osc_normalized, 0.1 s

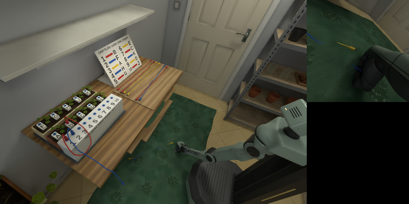R 481 -246 -3, 0 0 -100, 47 -88 0, 11, tips 22 35 129, 23 78 130, 8 52 89, -13 48 80. Base. Camera 475 675 1613, 27 -64 -72, -88 -47 9

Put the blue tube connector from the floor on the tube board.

[0.000, 0.000, 0.000, 0.000, 0.000, 0.000, 0.90, 0.000, 0.000, 0.000, 0.000, 0.000, 0.000, 0.000, 0.000, 0.000, 0.000, 0.000, 0.000, 0.000, 0.000, 0.000]
